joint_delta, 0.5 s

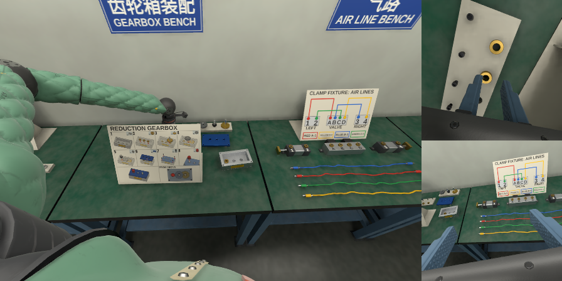R joints -14 47 68 135 -81 92 -10, 419 -582 1373, 77 40 -50, 46 -89 1, 110. L joints 90 57 -122 98 -96 58 -22, 733 420 889, 0 0 -100, -91 -42 0, 29. Torso joints 834. Base. Head 16 47. Camera 135 22 1593, 65 19 -73, 28 -96 0

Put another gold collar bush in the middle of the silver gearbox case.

L499508503490506502481500 B500500500 E500500
